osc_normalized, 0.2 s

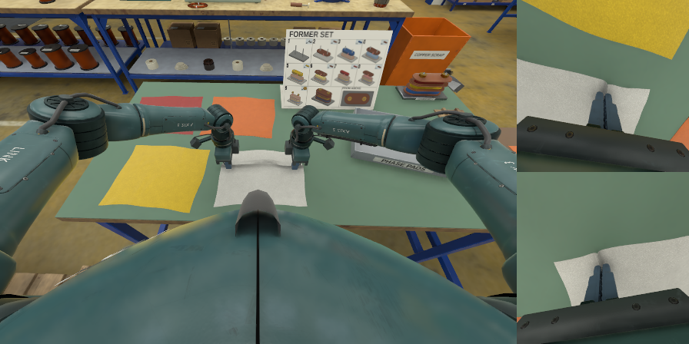R 524 -132 855, 0 -1 -100, -100 1 0, 2. L 528 106 855, 0 0 -100, 100 -1 0, 2. Base. Head 0 55. Camera 101 0 1420, 57 0 -82, 0 -100 0

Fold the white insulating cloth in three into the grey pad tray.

[-0.028, 0.004, 0.106, -0.001, -0.026, 0.001, 1.00, -0.024, 0.004, 0.102, 0.004, -0.026, 0.002, 1.00, 0.002, 0.001, 0.000, 0.000, 0.000]
